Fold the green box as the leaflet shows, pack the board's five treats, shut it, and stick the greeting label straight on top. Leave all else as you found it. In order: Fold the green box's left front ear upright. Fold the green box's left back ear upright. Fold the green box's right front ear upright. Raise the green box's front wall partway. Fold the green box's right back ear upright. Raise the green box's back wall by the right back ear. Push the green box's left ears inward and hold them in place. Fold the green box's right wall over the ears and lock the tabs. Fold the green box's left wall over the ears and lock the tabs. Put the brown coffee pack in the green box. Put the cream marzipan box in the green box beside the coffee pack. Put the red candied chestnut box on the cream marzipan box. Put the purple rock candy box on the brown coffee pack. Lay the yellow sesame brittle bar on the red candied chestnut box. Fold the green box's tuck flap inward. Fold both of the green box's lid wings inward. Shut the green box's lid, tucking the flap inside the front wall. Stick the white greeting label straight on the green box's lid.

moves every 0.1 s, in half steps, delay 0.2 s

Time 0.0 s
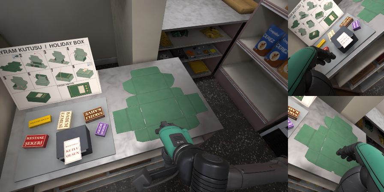C554 R526615286501600500485500599096t515488623i521606624m504606625r487607622l472604602e610593263 L445611231499600500516500401096t515512623i521394624m504394625r487393622l472396602e447623148

hold
B502500501
B506499502
B512497504
B518495505
B524494507
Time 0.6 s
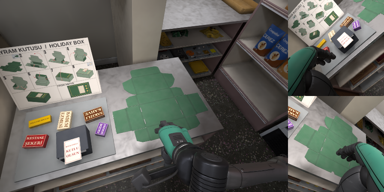C554 R525615287501600500484500599096t515488623i521606624m504606625r487607622l472604602e610593265 L444611232499600500516500401096t515512623i521394624m504394625r487393622l472396602e448623150

B529494509
B533493511
B537492512
B540490513
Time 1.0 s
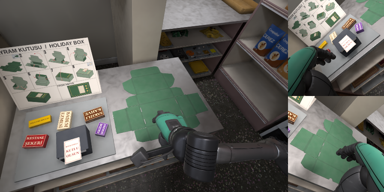C554 R524615297501600500482500598096t515488623i521606624m504606625r487607622l472604602e609593274 L444611240499600500518500402096t515512623i521394624m504394625r487393622l472396602e449623156

B543490513
B544490514
B545490514
B544490514
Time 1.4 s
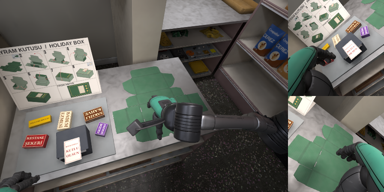C554 R520615312501600500478500598096t515488623i521606624m504606625r487607622l472604602e606593292 L443611252499600500522500402096t515512623i521394624m504394625r487393622l472396602e450623169

B542491513
B540491512
B537491511
B533492511
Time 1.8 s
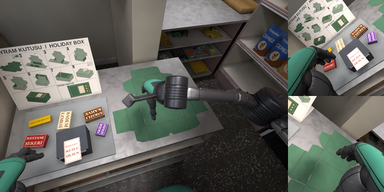C554 R515615329501600500475501597096t515488623i521606624m504606625r487607622l472604602e602593312 L440611266499600499525500403096t515512623i521394624m504394625r487393622l472396602e451623182

B528494509
B523495507
B517496505
B511498504
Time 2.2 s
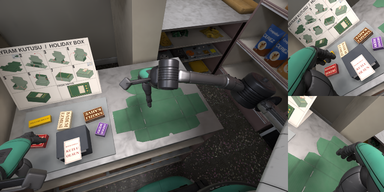C554 R512615341501600500472501596096t515488623i521606624m504606625r487607622l472604602e599593327 L439611276499600499528500404096t515512623i521394624m504394625r487393622l472396602e452623193

hold
hold
hold
hold
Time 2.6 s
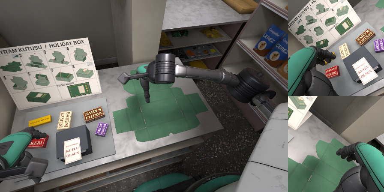C554 R510615344501600499471501596096t515488623i521606624m504606625r487607622l472604602e597593333 L438611278499600499529499404096t515512623i521394624m504394625r487393622l472396602e452623197

hold
hold
hold
hold
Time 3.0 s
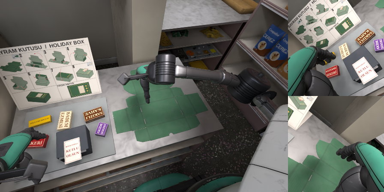C554 R510615344501600500471500596096t515488623i521606624m504606625r487607622l472604602e597593332 L438611278499600499529500404096t515512623i521394624m504394625r487393622l472396602e452623197

R501498499 L501498499
R501486499e511454500 L501486499e500502514
R500468497e520406497 L501468499501500501500e500496525
R501450499503500500500e521380490 L500452497e500484531
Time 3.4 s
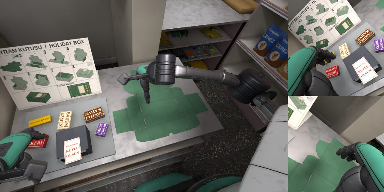C554 R510615343501600500471501596096t515488623i521606624m504606625r487607622l472604602e597593332 L438611278499600499529500404096t515512623i521394624m504394625r487393622l472396602e452623197

R501450496e517392486 L500450497e500474528
R500454500500500500500e514404483 L500454500e502470524
R500470503e510422484 L500470503e507478518
R500490503497500500500e507450490 L500488503499500499500e507494515
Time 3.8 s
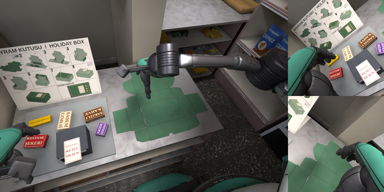C554 R510605343501600501471499596096t515488623i521606624m504606625r487607622l472604602e601573331 L438601277499600500529501404096t515512623i521394624m504394625r487393622l472396602e451620203

R500502503 L500500503e503504511
Le499504507
hold
hold
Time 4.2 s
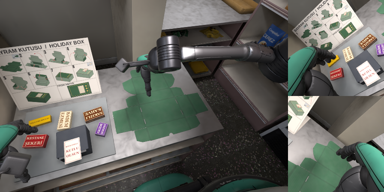C554 R510603344501600499471501596096t515488623i521606624m504606625r487607622l472604602e602562329 L438600278500600499529500404096t515512623i521394624m504394625r487393622l472396602e453618206

E498501
E481508
E452520
R500498500 E422533
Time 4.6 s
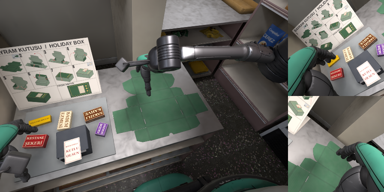C554 R510603344501600500471501596096t515488623i521606624m504606625r487607622l472604602e602562329 L438599278499600499529500404096t515512623i521394624m504394625r487393622l472396602e452618206

E407539
E414536
E441525
hold
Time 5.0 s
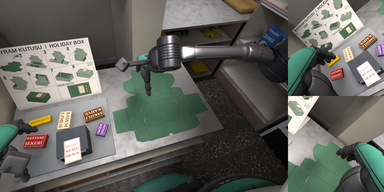C554 R510603344501600500471501596096t515488623i521606624m504606625r487607622l472604602e602562329 L438599278499600500529500404096t515512623i521394624m504394625r487393622l472396602e452618206

hold
L500498500
hold
hold
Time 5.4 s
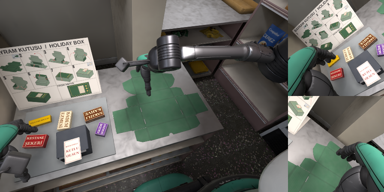C554 R510603344501600500471501596096t515488623i521606624m504606625r487607622l472604602e602562329 L438599278499600500529500404096t515512623i521394624m504394625r487393622l472396602e452618206

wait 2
R499502497
R498506493495500503500
R496512486488498504500e504504501
R492516478481498506500e504504501
R489520471473498510500e508508503
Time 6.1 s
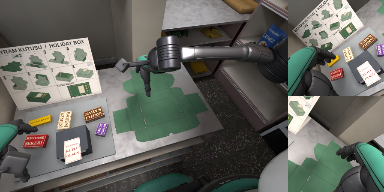C554 R510604343500600497471502596096t515488623i521606624m504606625r487607622l472604602e602562329 L438599278499600500529500404096t515512623i521394624m504394625r487393622l472396602e452618206

R487526462466498512500e511512504
R484524454461498516500e513514504
R480522447456498519500e513518504
R479516438448500523500e515522505
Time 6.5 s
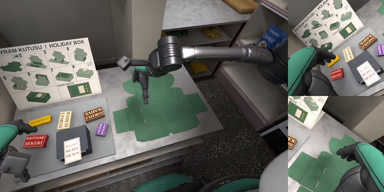C554 R507608335493597478469519593096t515488623i521606624m504606625r487607622l472604602e604564329 L438599278499600500529500404096t515512623i521394624m504394625r487393622l472396602e452618206

R476508433441502525500e520522504
R473496430436506527500e520526504
R471482429429510529500e518526504
R470468433422516531500e524534504
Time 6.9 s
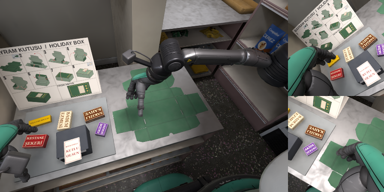C554 R501610319475576440463550578096t515488623i521606624m504606625r487607622l472604602e607569330 L438599278499600500529500404096t515512623i521394624m504394625r487393622l472396602e453618206

R468450443418520532500e522538503
R470436456413526532500e525536502
R472424476410530531500e527536501
R473416499406534530500e528538499
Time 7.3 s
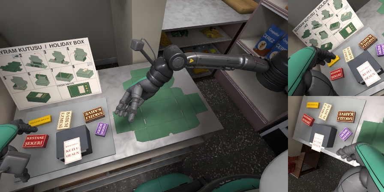C554 R494601307456534417458574552096t515488623i521606624m504606625r487607622l472604602e611574331 L438599278499600500529500404096t515512623i521394624m504394625r487393622l472396602e452618206

R477416524403538527500e524542497
R483424551400544521500e529544495
R489438577398546516500e530544493
R498458601395548511500e528544492
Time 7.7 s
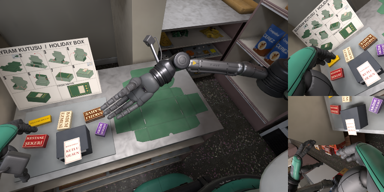C554 R488582309435470430450586509096t515488623i521606624m504606625r487607622l472604602e616581331 L438599278499600500529500404096t515512623i521394624m504394625r487393622l472396602e452618206

R506486616392550506500e528544491
R514516627392552500500e531544489
R523546632392552494500e530540487
R533576633394552488500
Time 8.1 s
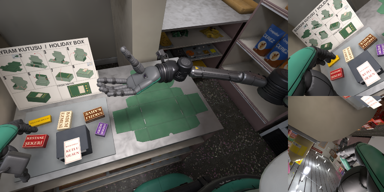C554 R487575332424435493440573468096t515488623i521606624m504606625r487607622l472604602e621589329 L438599278499600500529500404096t515512623i521394624m504394625r487393622l472396602e452618206

R544598627396550484500
R556618616395550480500e526532485
R569628603398550477500e526528485
R578634583401550475500e523524487
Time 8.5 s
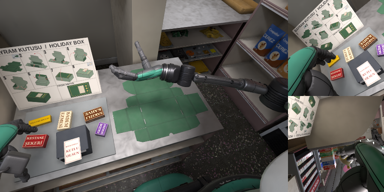C554 R495592361430463561429546447096t515488623i521606624m504606625r487607622l472604602e627596327 L438599278499600500529500404096t515512623i521394624m504394625r487393622l472396602e452618206

R588628565403548474500e521520488
R592618546405544475500e518516489
R595606525410540474500e518512489
R593590506413536475500e515508492
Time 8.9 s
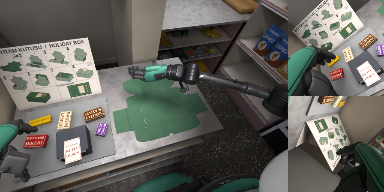C554 R513621378456527586416522450096t515488623i521606624m504606625r487607622l472604602e632601324 L438599278499600500529500404096t515512623i521394624m504394625r487393622l472396602e452618206

R588570489418530479500e513506492
R582552477423526483500e513504494
R571534469429520485500e510502495
R561522463437514487500e508504496
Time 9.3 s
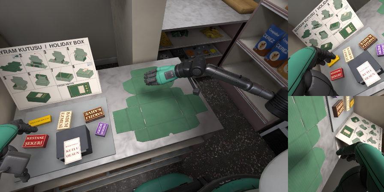C554 R535642376485582556407508463096t515488623i521606624m504606625r487607622l472604602e637604322 L438599278499600500529500404096t515512623i521394624m504394625r487393622l472396602e453618206

R553510463444510490500e508502496
R546502465453508490500e507502498
R537496470460506493500e505502497
R530494474468504496500
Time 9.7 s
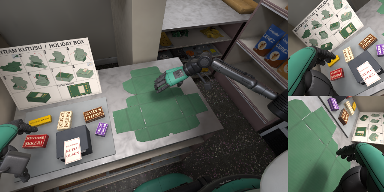C554 R546645368494597523405501469096t515488623i521606624m504606625r487607622l472604602e638604321 L438599278499600500529500404096t515512623i521394624m504394625r487393622l472396602e453618206

R522492480476502496500
R515494486482500496500
R506496494490500499500
R503498499
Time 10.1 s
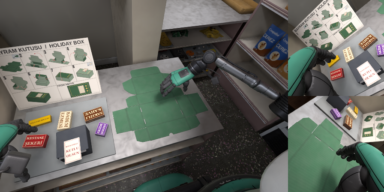C554 R551644362497600502404498471096t515488623i521606624m504606625r487607622l472604602e640604320 L438599278499600500529500404096t515512623i521394624m504394625r487393622l472396602e452618206

hold
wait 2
L502500501
L504502508500504500500
L509504518500510500500
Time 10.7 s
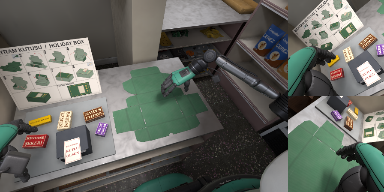C554 R552644362498600499404497471096t515488623i521606624m504606625r487607622l472604602e639604320 L438599278499600500529500404096t515512623i521394624m504394625r487393622l472396602e452618206

L516508528500516500500e496502513
L525512538502522501500e497504520
L534516549503528499500e496506524
L544518559503532499500e495502528
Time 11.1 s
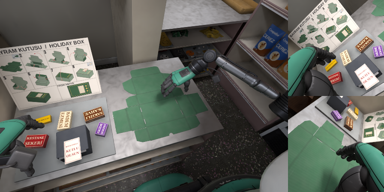C554 R552644362498600499404497471096t515488623i521606624m504606625r487607622l472604602e639604320 L440601282499600499521500402096t515512623i521394624m504394625r487393622l472396602e452617207

L552522566504536499500e494502532
L561524569504542499500e494500532
L571530570504546499500e494500536
L580530571506546500500e494498538
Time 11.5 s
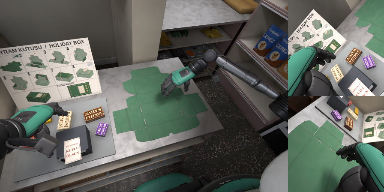C554 R552644362498600499404498471096t515488623i521606624m504606625r487607622l472604602e639604320 L449605295500600501498501400096t515512623i521394624m504394625r487393622l472396602e451618213

L587534569507546498500
L593538563507548498500
L597542558505548497500e496496539
L597544549505548497500e494492536
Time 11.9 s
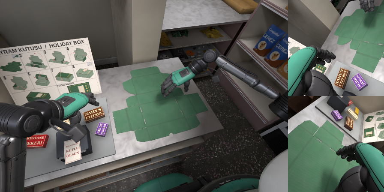C554 R552644362498600499404498471096t515488623i521606624m504606625r487607622l472604602e639605320 L466612309501600503465503406096t515512623i521394624m504394625r487393622l472396602e449617220

L596546541505546497500e495490534
L593550531505542497500e496492530
L590552522503538497500e497490528
L582552515503534497500e496488524
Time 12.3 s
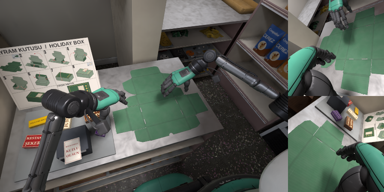C554 R552644362498600499404498471096t515488623i521606624m504606625r487607622l472604602e639604320 L485621319503600505437505423096t515512623i521394624m504394625r487393622l472396602e447615229

L571552507501532496500e495488521
L563552502501528498500e496488520
L553548499501524498500e496488518
L546542496501520498500e496488513
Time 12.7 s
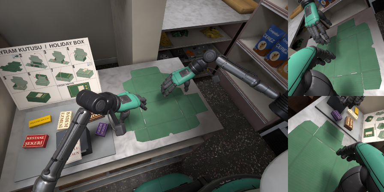C554 R552644362498600499404498471096t515488623i521606624m504606625r487607622l472604602e639604320 L502634322505600504419506442096t515512623i521394624m504394625r487393622l472396602e446612236

L536538493501516498500e497490509
L528530492501512498500e497492508
L519522494500510500500e498494506
L512516496500506500500e498496506
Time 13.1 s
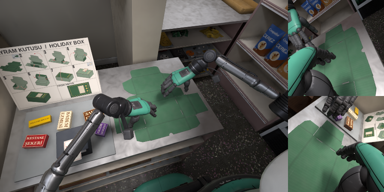C554 R552644362498600499404497471096t515488623i521606624m504606625r487607622l472604602e639604320 L510641321506600503413507452096t515512623i521394624m504394625r487393622l472396602e446611238

hold
hold
hold
hold
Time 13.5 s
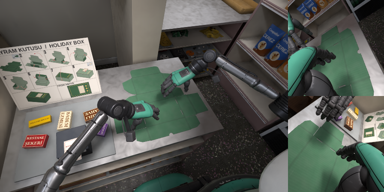C554 R552644362498600499404497471096t515488623i521606624m504606625r487607622l472604602e639605320 L512644320506600503411507455096t515512623i521394624m504394625r487393622l472396602e446610239

L500500500
Li499500500m500505500r500501500
Li497500500m500529496r500518501l500505503
Li495500500m501554477r501548490l503533506
Li495500500m502553460r502563461l507560489
Lm502532455r502545449l507558460
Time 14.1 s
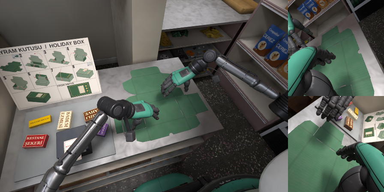C554 R552644362498600499404497471096t515488623i521606624m504606625r487607622l472604602e639604320 L512644320506600503411507455096t515512623i520394624m504403625r487398622l472397603e446610239

Lr501518457l502530454
Ll500506469
Lr501500494l501498489
Lm500500499r501500498
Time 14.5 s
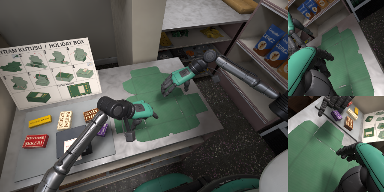C554 R552644362498600499404497471096t515488623i521606624m504606625r487607622l472604602e639604320 L512644320506600503411507455072t515512623i515395624m506456578r489460573l478463571e446610239

Rm500497500 Ll501500498
Ri498500500m500480498r500487501l500497502 Lr500500499
Ri496500500m500453483r500460494l502476507
Ri495500500m502444459r502439468l506444494
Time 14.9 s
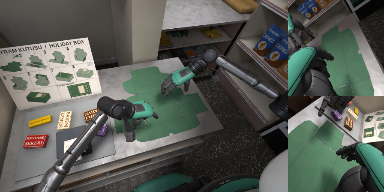C554 R552644362498600499404497471096t515488623i521606624m504606625r487607622l472604602e639604320 L512644320506600503411507455072t515512623i515395624m506456575r490460567l479461560e446610239

Rm502460454r503449451l507439465
Ri498500500m502484467r502475453l504462454
Rr501495474l502490464
Rl500500488
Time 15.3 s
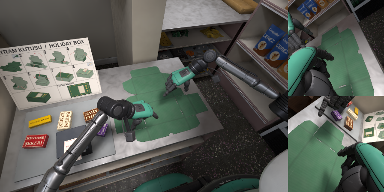C554 R552644362498600499404497471072t515488623i516604624m506545582r490541583l478541585e639604320 L512644320506600503411507455072t515512623i515395624m506456575r490460566l479461560e446610239

Rm500500499l501500498
Rr500500499l501500498
Rl501500498
hold
Rl500501499
hold
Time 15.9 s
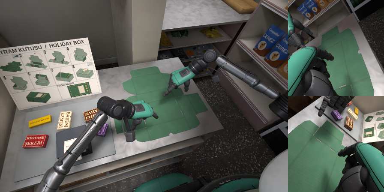C554 R552644362498600499404497471072t515488623i516606624m506543575r490540566l479538561e639604320 L512644320506600503411507455072t515512623i515395624m506456575r490460566l479461560e446610239

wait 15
R500532500 L500522500t500496501i500510502
R501564504 L501544503t500490501i500516501
R501582504 L503558503t500489501i500516497
R500578506 L503556505t500488500i500512491
R501570504500498500500 L501558503t500490495i501511483
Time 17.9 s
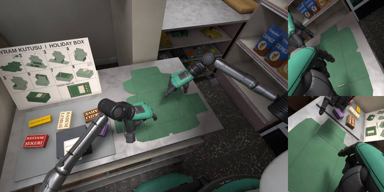C554 R552650362498600499404497471072t515488623i515606624m506543575r490540566l479539560e639607319 L512648320506600503411507455063t515508624i515404625m506456575r490460566l479461560e446611238

R501556504 L501556503t500488488i500504492
R501540503 L501556503t500488483i500503492
R500530500 L501552503t501491494i500503498m500500499
R500516500 L502534501t500492502i502511494m500500497r500500498l500499498
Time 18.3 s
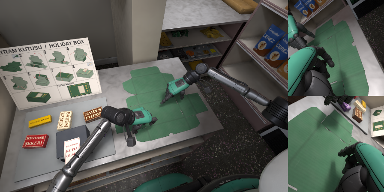C554 R552666363498600499405497470072t515488623i515606624m506543575r490540566l479539560e636612318 L512661321506600503411507455037t516490617i516420612m506456575r490460566l479461560e449616237

R500506500 Lt500500497i500500498m499500500r499500500l500499500
Lt499497494i500502498m499500500r500500499
Lt500503495i499495501m500500502r500500501l500500501
Lt500502498
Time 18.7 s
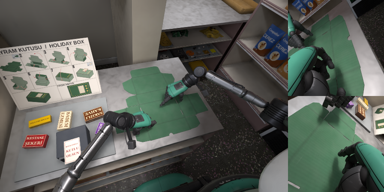C554 R552669363498600499405497470072t515488623i515606624m506543575r490540566l479539560e635613317 L512667321506600503411507455026t516482613i517427607m506456573r490460565l479460559e450617237

hold
L499498502
hold
hold
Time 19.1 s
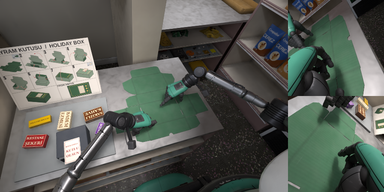C554 R552669363498600499405497470072t515488623i515606624m506543575r490540566l479539560e635613317 L512667321506600503411507455030t516484608i516422608m506456575r490460566l478460560e450617237

hold
R500502500
R500508500
R500512500
R500514500
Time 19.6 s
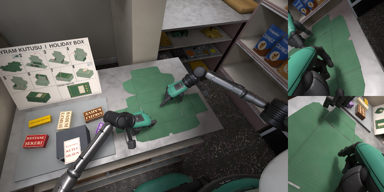C554 R552669363498600499405497470072t515488623i515606624m506543575r490540566l479539560e635613317 L512667322506600503411507455030t516484607i516422608m506456575r490460566l478460560e450617237

R500514500
R501514498
R501512498
hold
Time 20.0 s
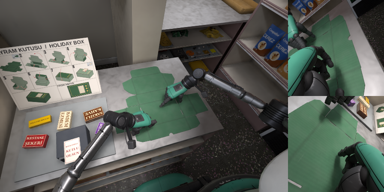C554 R552672363498600499405497470072t515488623i515606624m506543575r490540566l479539560e634614317 L512667322506600503411507455030t516484607i516422608m506456575r490460566l478460560e450617237

hold
hold
R498502499
R500508500
R500512500
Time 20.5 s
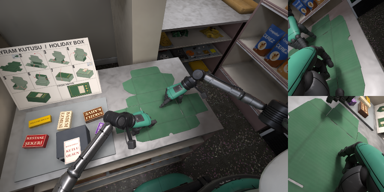C554 R552673363498600499405498470072t515488623i515606624m506543575r490540566l479539560e634615317 L512667322506600503411507455030t516484607i516422608m506456575r490460566l478460560e450617237

R500516500
R500520500
R502522501t500503501 L501500503
R506522502
